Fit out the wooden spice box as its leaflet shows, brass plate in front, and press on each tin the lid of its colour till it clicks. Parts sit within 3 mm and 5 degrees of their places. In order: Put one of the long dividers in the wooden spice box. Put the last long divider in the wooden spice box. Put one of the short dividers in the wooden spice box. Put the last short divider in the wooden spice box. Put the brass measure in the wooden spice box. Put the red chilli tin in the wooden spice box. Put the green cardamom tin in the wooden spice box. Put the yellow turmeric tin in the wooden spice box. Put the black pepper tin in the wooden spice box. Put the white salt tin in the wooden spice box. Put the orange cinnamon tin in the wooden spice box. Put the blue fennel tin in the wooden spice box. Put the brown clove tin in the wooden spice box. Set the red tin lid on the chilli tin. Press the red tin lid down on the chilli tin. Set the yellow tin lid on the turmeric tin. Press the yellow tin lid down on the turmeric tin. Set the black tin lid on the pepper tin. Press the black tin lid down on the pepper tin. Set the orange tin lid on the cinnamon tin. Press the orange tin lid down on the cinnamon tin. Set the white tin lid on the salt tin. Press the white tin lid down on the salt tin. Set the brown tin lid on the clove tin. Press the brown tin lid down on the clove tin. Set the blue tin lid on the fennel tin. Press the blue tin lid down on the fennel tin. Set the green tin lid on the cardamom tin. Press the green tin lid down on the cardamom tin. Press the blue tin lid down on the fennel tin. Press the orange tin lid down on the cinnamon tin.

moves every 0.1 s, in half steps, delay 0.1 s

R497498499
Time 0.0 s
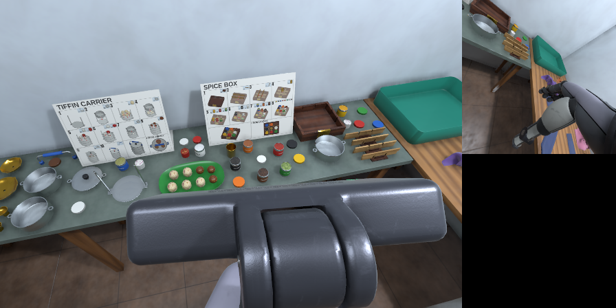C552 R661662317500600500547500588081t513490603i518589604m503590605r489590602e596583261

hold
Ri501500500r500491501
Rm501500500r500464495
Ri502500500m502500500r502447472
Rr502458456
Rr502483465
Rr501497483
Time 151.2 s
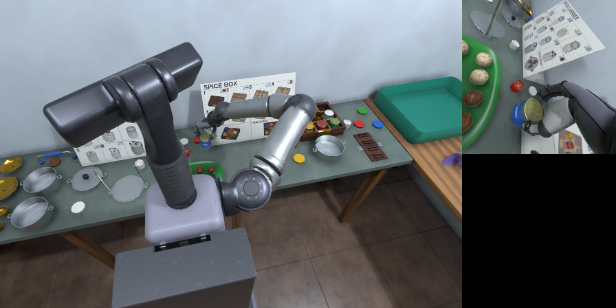C552 R467698431500600500412500547040t512512604i521564605m505565605r492536547e546623387

B504422500
B505422500
B505422500
B505423501
B504424501
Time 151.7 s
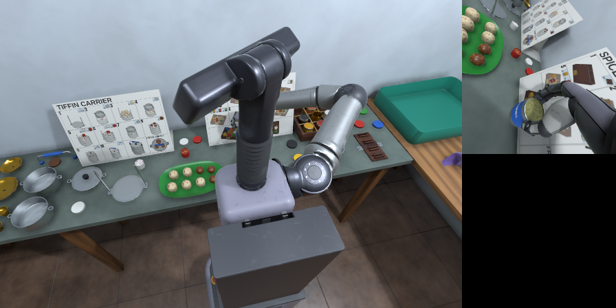C552 R510698443500600500412500547040t512512604i521564605m505565605r492536547e585623398

B504427500
Rt502515498 B504429500
B504432500
B504435500
B504439500
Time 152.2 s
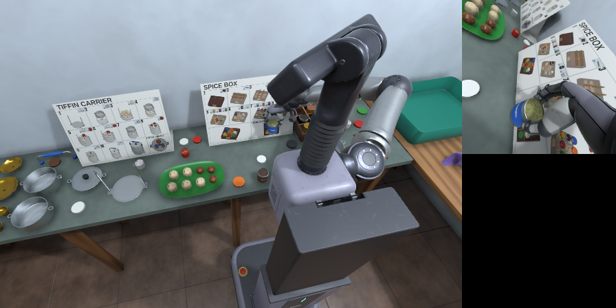C552 R542698451500600500412500547040t513512604i521564605m505565605r492536547e621623407

B504443500
B503447500
B503452500
B503457501
B502462501
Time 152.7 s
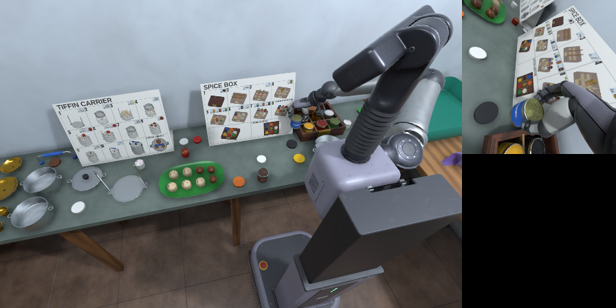C552 R572698459500600500412500547040t513512604i521564605m505564605r492536547e649623415

B502467500
B501473500
B501478500
B501484500
B501490500
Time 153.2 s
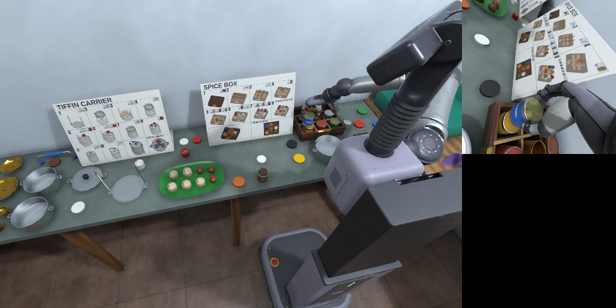C552 R585698463500600500412500547040t513512604i521564605m505564605r492536547e664623419

hold
hold
hold
hold
hold
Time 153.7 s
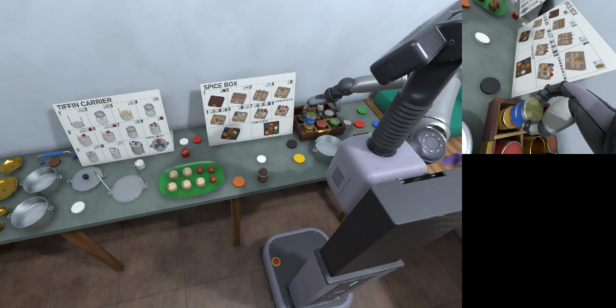C552 R587698464500600500412500547040t513512604i521564605m505564605r492536547e667623420

R493498524
R484498552
R478498585
R476498603
R477498605
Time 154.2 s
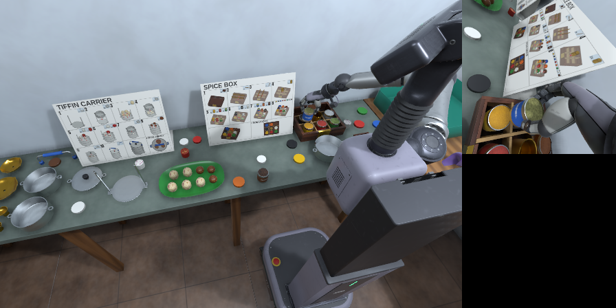C552 R586698473500600500412500547040t513512604i521564605m505564605r492536547e663624423

R479498597
R482498580
R485498563
R490496538
hold
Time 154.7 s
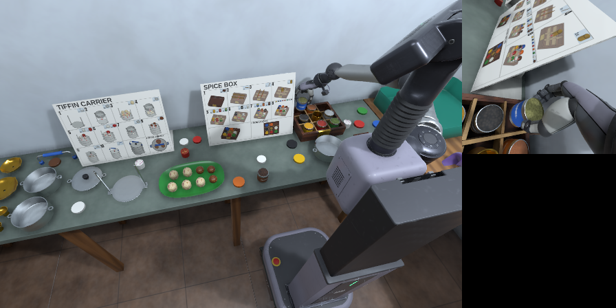C552 R582698491500600500412500547040t513512604i521564605m505564605r492536547e652631429

R498496504
hold
R499498498500502500500
hold
hold
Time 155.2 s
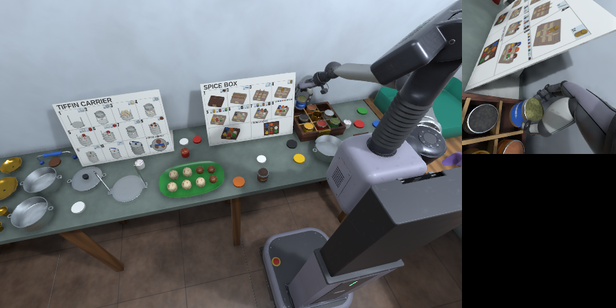C552 R582698492500600500412500547040t513512604i521564605m505564605r492536547e650632430

hold
R499516498e499518503
R499536498
R499558498
R497564499
R499564498
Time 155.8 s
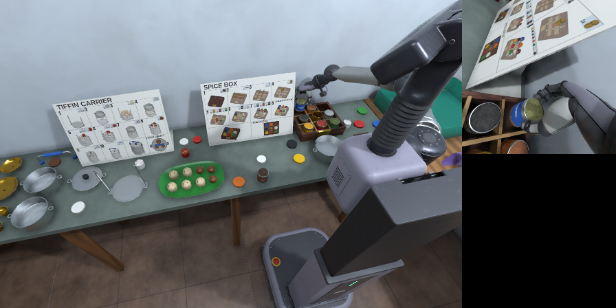C552 R582703493500600500412500548040t513512604i521564605m505564605r492536547e649636430

R498556497
R498542497
R498530497
R499516498
R499506498
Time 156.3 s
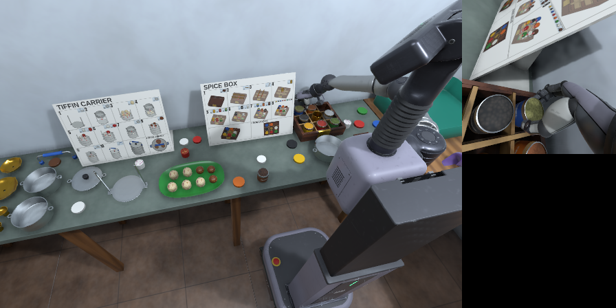C552 R582714493500600500412500548040t513512604i521564605m505564605r492536547e647642431

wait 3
Rt501511498i499494499m500495499
R499498498t500504500i500498500m500498500
Rt500499500i500501500m500501500
Rt500498500i500502500m500502500
Rt500497500i500504500m500503500
Rt500496500i500504500m500504500
Rt500498500i500504500m500504500r500499504
Rr500498505
R499488498r500499506
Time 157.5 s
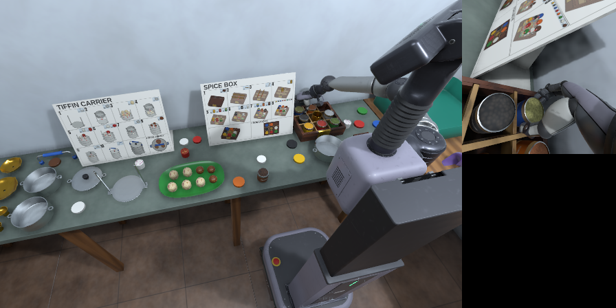C552 R582715493500600500412500548050t513507604i521569605m505569605r492535548e647642431

R499470498i499501500m500501500r500499505
R501454484500498500500t500498500i499503500m500503500r500500503
R506446462r500500502
R514456428502494499500e557452478
R519472397500492500500
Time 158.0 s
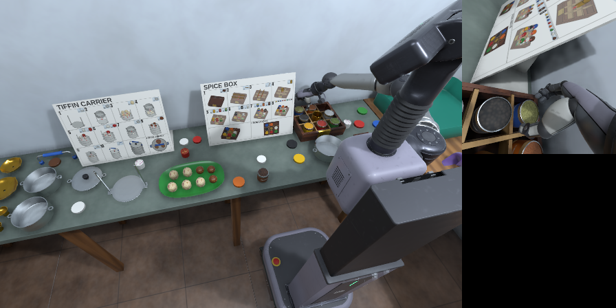C552 R582709491500600500412500547054t513506604i520573605m505573605r492534555e650638431

R522486376500490500500
R522494366500488500500
R512498361500488500500e552454462
R497500361497488499500e536462471
R474500365497488499500e511468485
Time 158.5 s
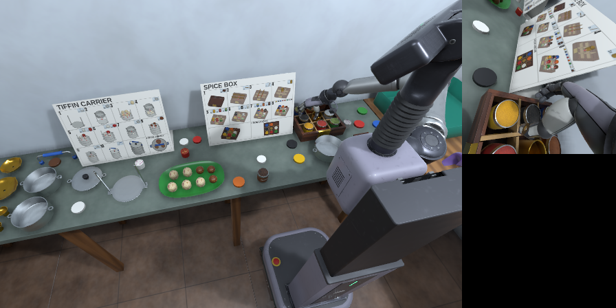C552 R586706468500600501409499541055t513506604i520573605m505573605r492534555e663627423

R450498374497488499500e493482500
R428500384500488500500e474498515
R413500394500488500500e460514527
R403500401500488500500
R397498406498488501500
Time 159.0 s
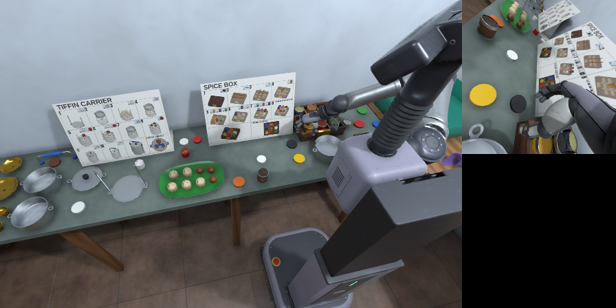C552 R577706442500600501406500533055t513506604i520573605m505573605r492534555e662624423

R395498407498490501500
R395498407500490500500
R395500407500490500500
R398500407501488502500
R398500407501488502500
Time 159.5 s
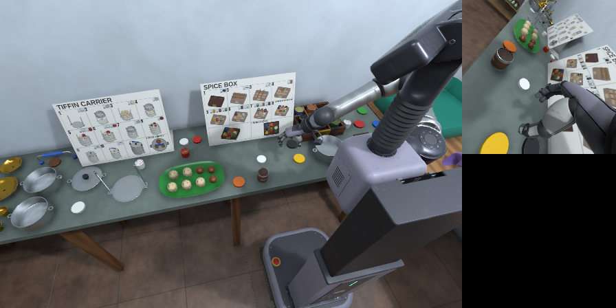C552 R556706423501600500403501526055t513506604i520573605m505573605r492534555e644630431

R399500409501488502500
R404502413500490500500
R413506422498490501500
R429512435498492501500
R448522453498492501500
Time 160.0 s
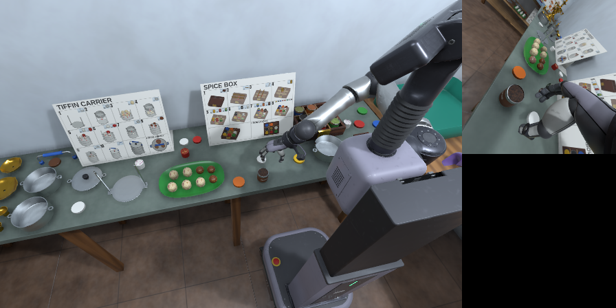C552 R537706407500600501402500519055t513506604i520573605m505573605r492534555e621634433

R468522471
R485516486
R494506495
hold
hold
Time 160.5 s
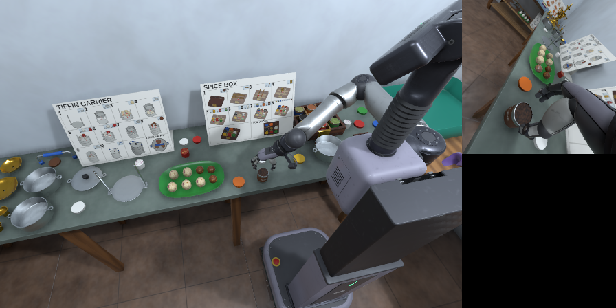C552 R529710399500600500401500515055t513506604i520573605m505573605r492534555e612638432

hold
hold
R500500500
R502502499
hold
hold
R500500500
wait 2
R498512501
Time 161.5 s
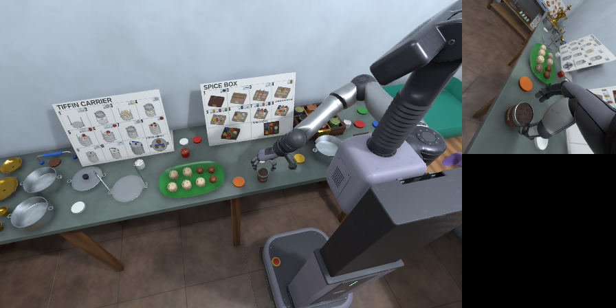C552 R529710399500600500401500515055t513506604i520573605m505573605r492534555e612639432

R499526503
R499540503
R498546501t500505500i500495500m500496500
R499538498t500506500m500495500
R499526498i500495500m500495500
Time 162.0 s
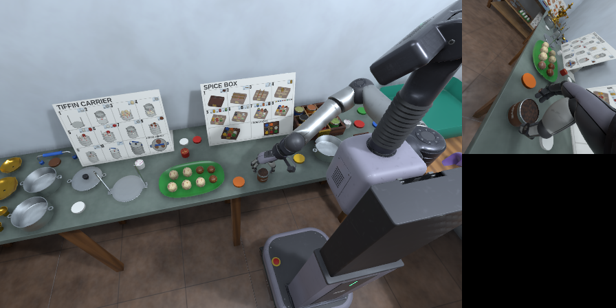C552 R529717399500600500401500515050t513508604i520571605m505571605r492534555e612642432

R500512500503500501500t500505500i500495500m500495500
Ri500495500m500495500
Rt500499500i500495500m500495500
Rt500503500i500499500m500499500
Rt500509499i500498500m500498499r500500499
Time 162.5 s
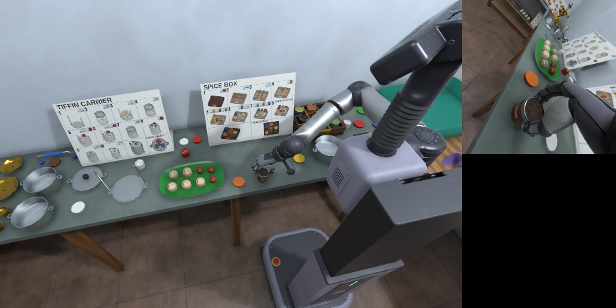C552 R529719399500600501401500515042t513510604i520565605m505565605r492534555e611645432

Rt501516498i500496500m500496499r500500497
Rt501516498i499494499m500494499
Rt501515498i499492499m500492499r500500498
Ri499491499m500492498r500500498
Rr500500498
R500492500r500500498
R500476500
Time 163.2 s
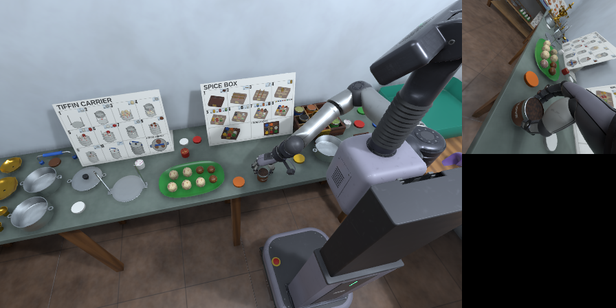C552 R529719399500600501401500515040t513513604i520565606m506565605r492534551e611645432

R507456507i499492499r500500498
R520436523500504500500
R540426545500508500500e563442510
R558424567500512500500r500501498e589438510
R574428583500514500500
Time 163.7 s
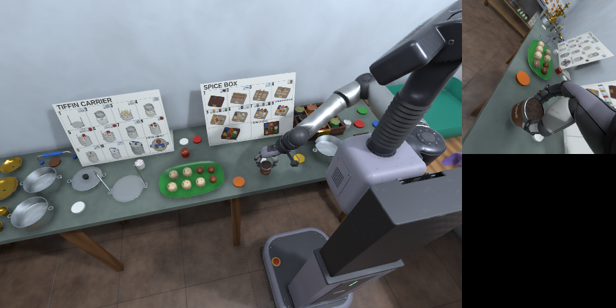C552 R533709404500600501402500517040t513513604i520565606m506565605r492534549e616638433

R579432591500514500500
R583440596499516498500
R584448598499516498500r499501500
R588460600499516498500
R589470602500516500500e602476469
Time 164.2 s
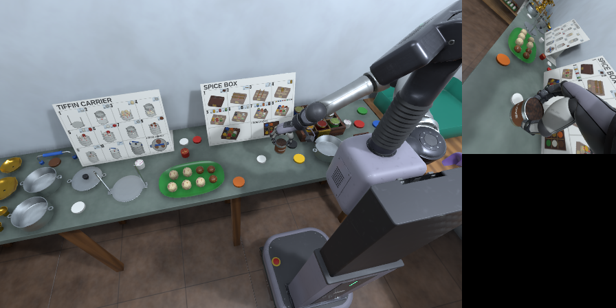C552 R549696423500600500404500528040t513513604i520565606m506565605r491535547e638625432

R590480603500516500500e597490468
R591490605500516500500
R591494605500516500500
R591498605502516499500
R591498605502516499500
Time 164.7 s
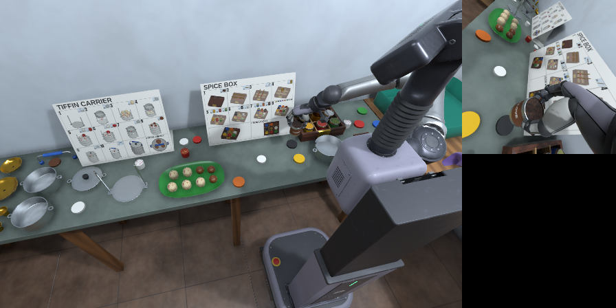C552 R568693445499600500408499539040t513513604i520565606m506565605r491536547e657622425

R591498605502516499500e551520475
R592500607499516498500e546528478
R591502605499516498500
R591506605499514498500
R589506606502514499500
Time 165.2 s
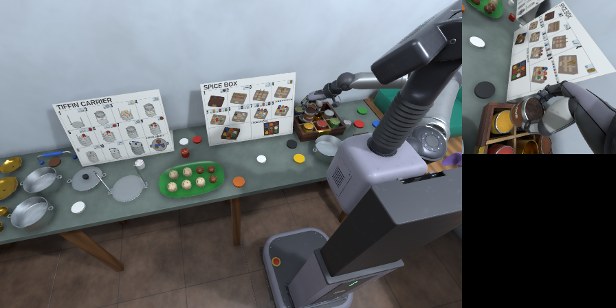C552 R587693467500600499413500549040t513513604i520565606m506565605r491536547e668626420

R589508606502516499500
R590514603502516499500
R585514597502516499500
R577516588502514499500
R565512574502512499500
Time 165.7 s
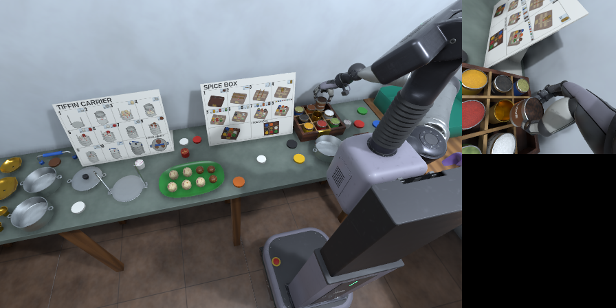C552 R606696489500600500418500558040t513513604i520565606m506565605r491536547e669631420

R552510562
R537506543500506500500
R520502523
R507500507
hold
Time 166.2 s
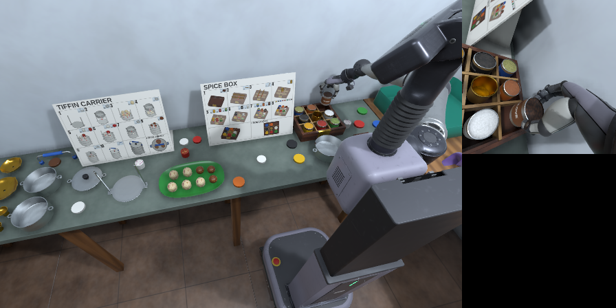C552 R615698499500600499421500562040t513513604i520565606m506565605r491536547e666635423

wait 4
R498496497
hold
hold
hold
R497516499e500516500
R497536499
R499556498498500501500
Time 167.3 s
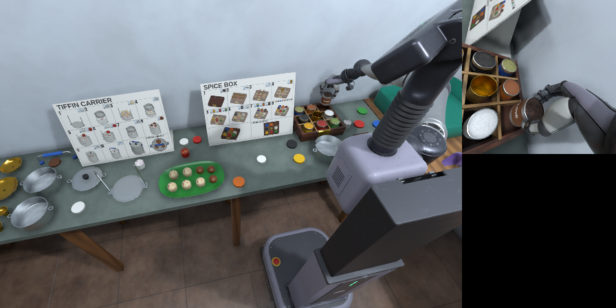C552 R615699500500600500422500562040t513513604i520565606m506565605r491536547e666636423

R499564498
R499562498
R498558497
R498544497
R499530498
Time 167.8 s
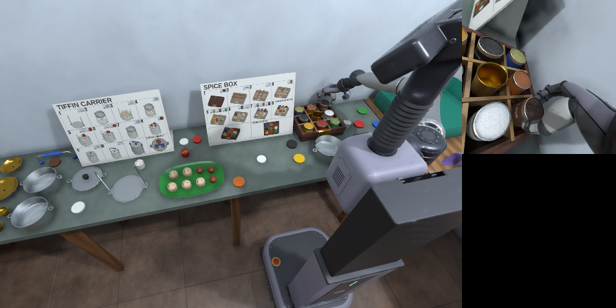C552 R615712500499600499422500562040t513513604i520565606m506565605r491536547e664642424

R499516498
hold
hold
Rt502516498
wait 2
R499498498t501508499i500496499m500497499
Rt499500500i500499500m500499500
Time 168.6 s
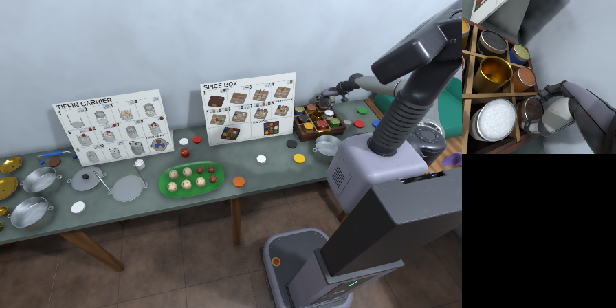C552 R615715500499600499422500562040t513512605i520565605m506566605r491536547e663644424

Rt500498500i500501500m500501500
Rt500497500i500503500m500503500
Rt500497500i500504500m500504500
Rt500496500i500505500m500504500r500499502
Rt500498500r500499504
Rr501498505
R499486498r501499505
R499468498r500500504
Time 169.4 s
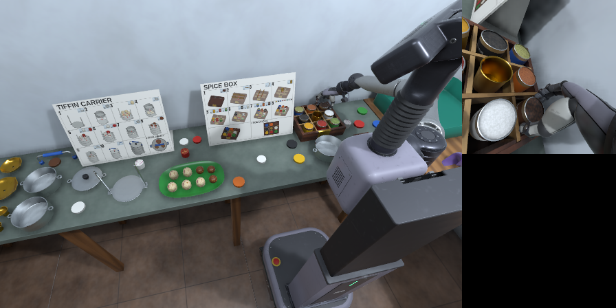C552 R615715500499600499422500562051t513507605i520571606m506570605r491535550e663644424

R510452493t500497500i500503500m500504500
R529446482502500499500
R561454468r500500501
R589470456502500499500
R609488447e580500433
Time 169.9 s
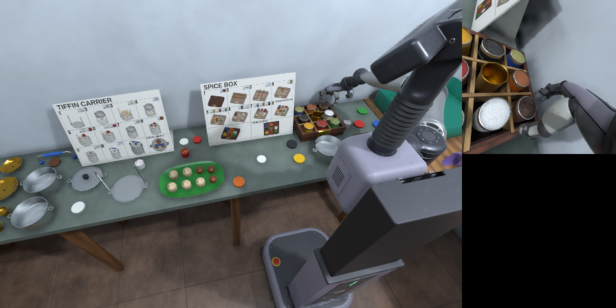C552 R619707498500600500422500562057t513505605i520574606m506574605r491534555e668640421

R616498443
R616506443
R613516445
R603530449500500500500
R590540455
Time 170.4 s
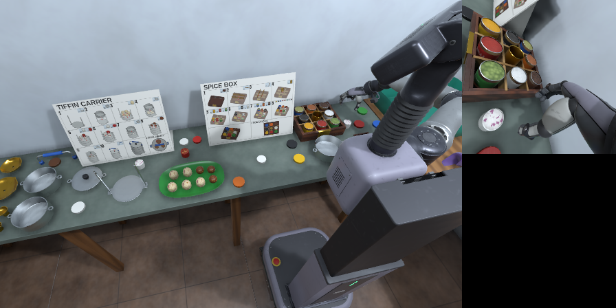C552 R642707487500600500422500562057t513505605i520574606m506574605r491534555e683640407

R572544463
R556542472
R538532481
hold
hold
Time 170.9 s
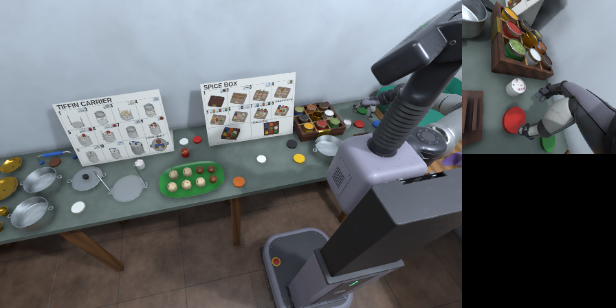C552 R658715480500600500422500562057t513505605i520574606m506574605r491534555e688643400

R501500497
hold
hold
R497516499
R498532501
R498544501
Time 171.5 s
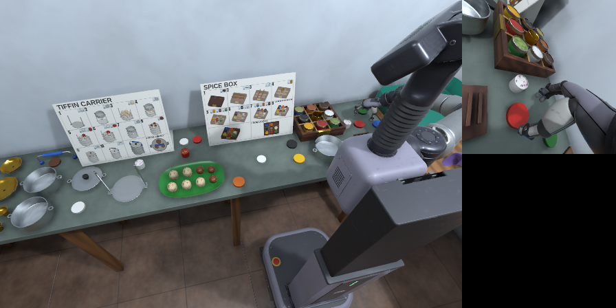C552 R659716479500600500422500562057t513505605i520574606m506574605r491534555e688643400

R498546501
R497544499
R497542499t500503500i500497500m500496500
R497532499t500504500i500496500m500495500
R500518500t500504500i500496500m500495500
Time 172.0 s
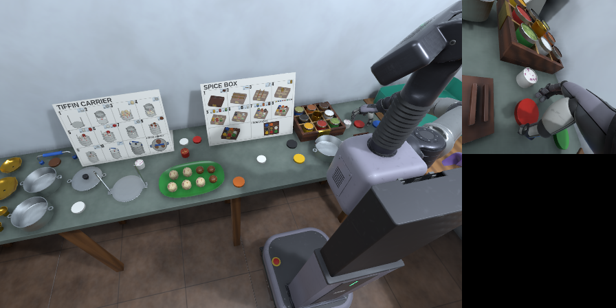C552 R659726479500600500422500562056t513505605i520574605m506574605r491534555e686646403

Rt500504500i500496500m500495500
R499500498t500504500i500495500m500495500
Rt500499500m499500500
Rt500502500i500499500m500499500
Rt500507500i500499500m500498500r500500499
Rt500512499i499497499m500495499r500500497
